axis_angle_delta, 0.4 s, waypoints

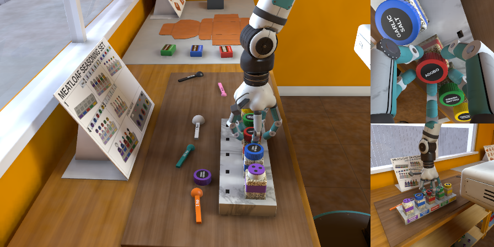R 455 111 119, 0 0 -100, 9 -100 0, 53, tips 0 -34 146, 32 -10 146, 21 28 146, -21 27 146, -33 -11 146. Base. Camera 539 928 660, 10 -84 -53, -100 -9 -4

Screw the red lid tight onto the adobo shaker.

position: -0.1 0.0 0.1; rotation: -0.01 0.00 1.00 47.8; gripper: 5.5; thumb: 0.0 -0.1 0.1; index: 0.2 -0.1 0.1; middle: 0.1 0.0 0.0; ring: 0.0 0.2 0.1; little: 0.0 0.0 0.1
base: 0.0 0.0 0.0
